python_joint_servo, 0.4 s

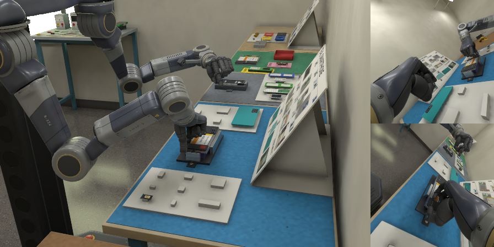R joints -2 31 -11 89 46 -102 -64, 453 -16 34, 5 6 -100, -4 100 6, 13, tips 18 27 107, 18 65 108, 6 45 65, -10 41 58, -21 40 53. L joints 81 37 -55 79 116 -83 -79, 476 305 119, 44 -63 -64, -36 53 -77, 0, tips 21 -44 80, 17 -48 124, 6 -43 74, -10 -40 66, -22 -39 60. Torso joints 542. Base. Camera 749 -922 528, -29 87 -40, 95 30 -4
right.servo_j([-0.037, 0.536, -0.192, 1.551, 0.808, -1.783, -1.117])
right.gripper.move(0.013)
right.move_thumb(0.018, 0.027, 0.107)
right.move_index(0.018, 0.065, 0.108)
right.move_middle(0.006, 0.045, 0.065)
right.move_ring(-0.010, 0.041, 0.058)
right.move_little(-0.021, 0.040, 0.053)
left.servo_j([1.415, 0.646, -0.955, 1.372, 2.020, -1.446, -1.385])
left.gripper.move(0.000)
left.move_thumb(0.021, -0.044, 0.080)
left.move_index(0.017, -0.048, 0.124)
left.move_middle(0.006, -0.043, 0.074)
left.move_ring(-0.010, -0.040, 0.066)
left.move_little(-0.022, -0.039, 0.060)
torso.move(0.542)
base.move(0.000, 0.000, 0.000)

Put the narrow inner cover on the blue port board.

right.move_thumb(0.017, 0.026, 0.107)
right.move_ring(-0.010, 0.041, 0.059)
right.move_little(-0.021, 0.039, 0.053)
left.servo_j([1.414, 0.646, -0.955, 1.371, 2.020, -1.446, -1.385])
left.move_ring(-0.010, -0.040, 0.067)
